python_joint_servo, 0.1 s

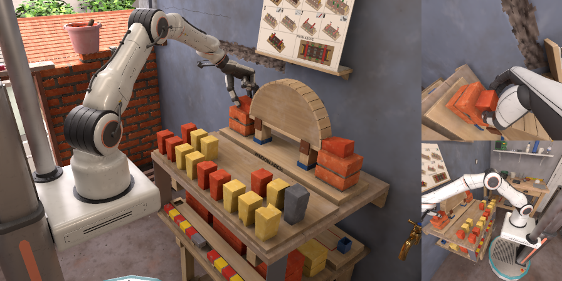R joints -28 45 69 -65 58 32, 787 231 169, 1 -42 -91, 100 0 1, 50, tips 21 31 176, 34 102 178, 9 102 177, -15 61 79, -31 60 72. Torso joints 538. Base. Camera -155 -823 709, 52 72 -46, 81 -58 -1
arm.servo_j([-0.488, 0.792, 1.203, -1.127, 1.018, 0.553])
arm.gripper.move(0.050)
arm.move_thumb(0.021, 0.031, 0.176)
arm.move_index(0.034, 0.102, 0.178)
arm.move_middle(0.009, 0.102, 0.177)
arm.move_ring(-0.015, 0.061, 0.079)
arm.move_little(-0.031, 0.060, 0.072)
torso.move(0.538)
base.move(0.000, 0.000, 0.000)

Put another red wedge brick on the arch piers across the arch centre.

arm.servo_j([-0.487, 0.793, 1.205, -1.129, 1.016, 0.556])
arm.gripper.move(0.036)
arm.move_thumb(0.022, 0.039, 0.175)
arm.move_index(0.033, 0.097, 0.177)
arm.move_middle(0.009, 0.098, 0.176)
arm.move_little(-0.030, 0.059, 0.072)
